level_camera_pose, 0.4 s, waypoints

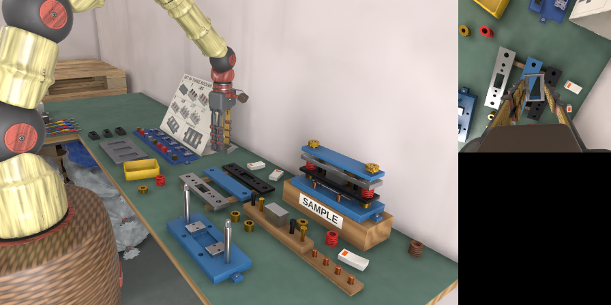R -14 423 1115, 1 100 1, 53 -1 85, 45. Base. Camera 570, 1 38 92, 100 -2 0
R496606529501600501553499585045 B500500500

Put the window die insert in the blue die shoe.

R493597490500600500567500574034
